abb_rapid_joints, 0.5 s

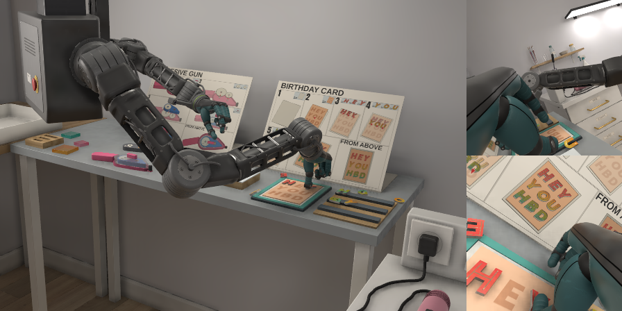R joints 22 37 -8 85 56 -63 -26, 622 -363 875, 11 5 -99, 88 46 12, 25, tips 16 19 106, 16 75 107, 6 44 74, -10 40 66. L joints 81 31 -104 108 18 6 71, 411 -147 1003, -9 -67 -74, -25 73 -64, 12, tips 15 -28 125, 15 -66 126, 6 -44 74, -10 -40 66. Torso joints 354. Base. Camera -364 -1582 1435, 48 83 -30, 87 -49 3
T_ROB_R: MoveAbsJ [22.4,36.7,-8.2,85.4,56.1,-63.4,-25.7], vmax, fine, tool0;
T_ROB_R: g_MoveTo 25.0;
T_ROB_R: Set_thumb [16.3,19.3,106.0];
T_ROB_R: Set_index [16.3,75.0,107.2];
T_ROB_R: Set_middle [6.3,43.6,74.2];
T_ROB_R: Set_ring [-10.0,40.0,65.7];
T_ROB_L: MoveAbsJ [81.3,30.9,-104.2,108.3,18.4,6.1,70.8], vmax, fine, tool0;
T_ROB_L: g_MoveTo 11.9;
T_ROB_L: Set_thumb [15.1,-27.8,124.6];
T_ROB_L: Set_index [15.2,-65.9,125.7];
T_ROB_L: Set_middle [6.4,-43.6,74.5];
T_ROB_L: Set_ring [-10.1,-39.9,66.3];
Set_torso [353.6];
Set_base [0.0,0.0,0.0];

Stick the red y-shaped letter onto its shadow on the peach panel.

T_ROB_R: MoveAbsJ [22.5,36.7,-10.1,91.9,52.8,-68.0,-18.4], vmax, fine, tool0;
T_ROB_R: g_MoveTo 30.3;
T_ROB_R: Set_thumb [15.8,16.0,107.2];
T_ROB_R: Set_index [15.6,78.0,107.2];
T_ROB_R: Set_middle [6.3,43.6,74.3];
T_ROB_R: Set_ring [-10.0,40.0,65.8];
T_ROB_L: MoveAbsJ [81.3,31.0,-104.2,108.4,18.4,6.1,70.8], vmax, fine, tool0;
T_ROB_L: g_MoveTo 11.5;
T_ROB_L: Set_thumb [15.2,-27.8,124.6];
T_ROB_L: Set_index [15.0,-65.9,125.7];
T_ROB_L: Set_middle [6.3,-43.6,74.7];
T_ROB_L: Set_ring [-10.1,-39.9,66.6];
